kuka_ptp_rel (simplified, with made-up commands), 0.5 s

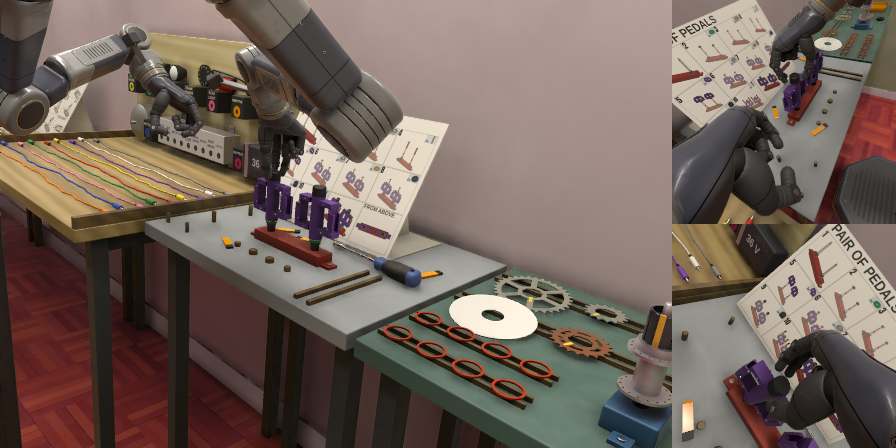R joints 17 48 -85 93 20 -71 50, 463 57 147, 1 0 -100, 90 43 0, 34, tips 15 22 124, 24 71 125, 6 72 126, -10 41 65, -22 40 58. L joints 78 29 -56 93 72 -105 -37, 369 264 180, -33 -34 -88, -72 69 0, 14, tips 18 -27 106, 17 -67 108, 6 -44 74, -10 -40 66, -21 -39 60. Torso joints 693. Base. Camera -260 -757 390, 72 63 -30, 68 -73 9

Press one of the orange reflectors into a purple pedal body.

R: PTP_REL {A1 5.74, A2 0.79, A3 1.25, A4 6.36, A5 5.05, A6 -2.54, A7 -3.94}
R: GRIP(34.6)
R: SET_little({little_x 0.9, little_y -0.3, little_z 1.1})
L: PTP_REL {A1 0.02, A2 -0.04, A3 -0.02, A4 0.10, A5 -0.03, A6 -0.02, A7 0.06}
